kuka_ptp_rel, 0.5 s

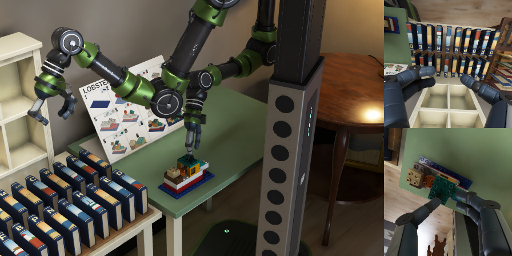R joints -70 -7 102 24 -58 143, 179 179 870, -1 6 -100, 19 -98 -6, 29, tips 0 -23 145, 12 23 147, -12 23 147. L joints 43 21 114 -18 -98 -160, 424 584 1129, 0 0 -100, 33 95 0, 42, tips 0 30 130, 12 -29 130, -12 -29 130. Torso joints 731. Base. Camera -534 1718 1967, 36 -78 -51, -91 -42 1

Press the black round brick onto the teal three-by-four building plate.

R: PTP_REL {A1 -0.10, A2 -0.01, A3 1.81, A4 -0.47, A5 -1.58, A6 0.87}
R: GRIP(39.0)
R: SET_thumb({thumb_x 0.0, thumb_y -1.3, thumb_z 0.2})
L: PTP_REL {A1 -0.02, A2 -0.11, A3 0.27, A4 -0.03, A5 -0.10, A6 -0.02}
L: GRIP(42.1)
